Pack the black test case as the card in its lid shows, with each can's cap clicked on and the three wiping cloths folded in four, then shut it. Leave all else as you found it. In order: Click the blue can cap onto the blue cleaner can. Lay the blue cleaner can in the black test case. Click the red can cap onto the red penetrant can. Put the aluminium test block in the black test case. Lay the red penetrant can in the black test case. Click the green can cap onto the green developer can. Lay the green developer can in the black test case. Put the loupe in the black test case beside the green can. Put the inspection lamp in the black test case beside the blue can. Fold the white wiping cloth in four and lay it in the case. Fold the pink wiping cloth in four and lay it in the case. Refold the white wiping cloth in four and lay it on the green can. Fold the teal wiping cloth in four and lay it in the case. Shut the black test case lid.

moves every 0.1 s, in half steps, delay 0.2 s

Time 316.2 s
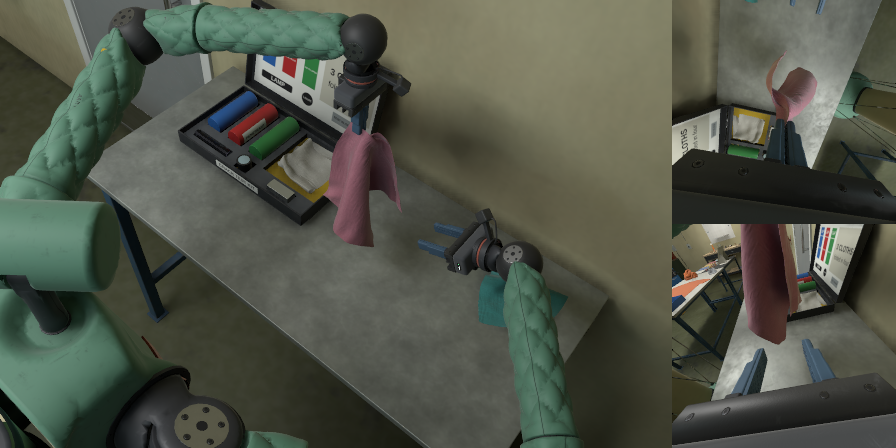C552 R558774453428535560563499577050e587760294 L519727485502600499437500422002e401700523

R477534505516500520500e480584514 L489486494501500501500e506478492
R481526504514500515500e480580514 L490486495501500501500e505474490
R484518501510500510500e483564514 L492488494e506478492
R492506500505500506500 Le509490495
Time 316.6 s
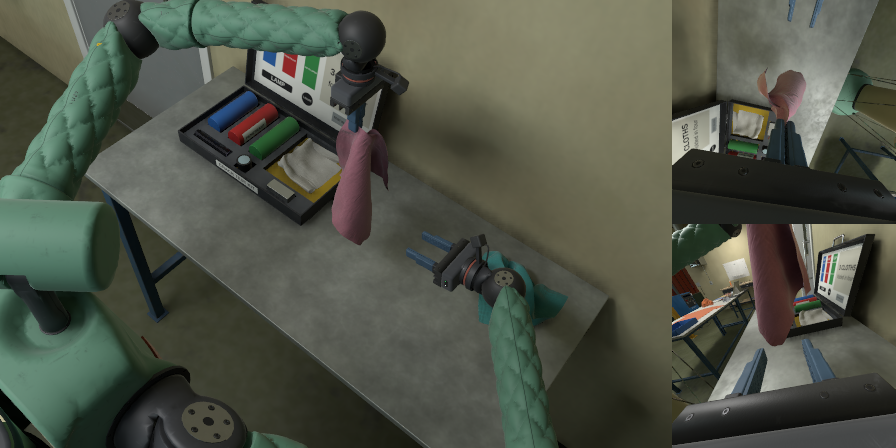C552 R553783455423514563563500577050e583774294 L518724484501600500437500422002e399695522

hold
hold
hold
hold
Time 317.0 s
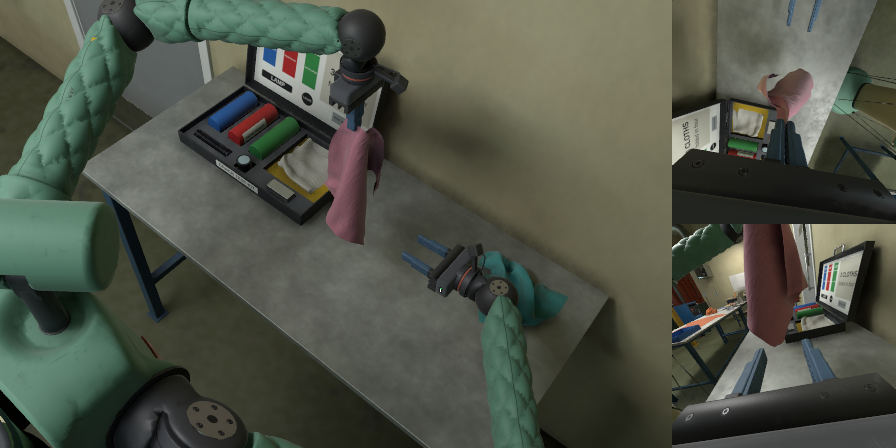C552 R552785455423509563563499577050e582778294 L517723483500600500437500422002e399693521

hold
R499496499
hold
hold
